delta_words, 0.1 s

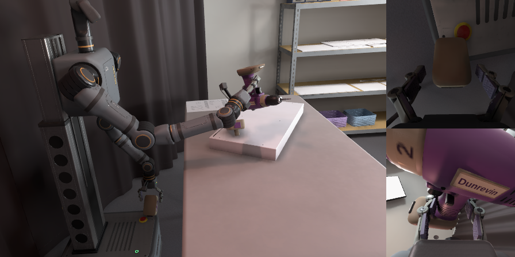R 230 325 1224, 56 -38 74, -49 57 66, 48. L -301 1027 1390, -3 100 -7, -99 -2 15, 102. Camera 1357, -2 39 92, 100 6 0

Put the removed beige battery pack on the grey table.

R left 1 up 3 away 1 tipright 1 close 15 L down 20 near 1 tipaway 0
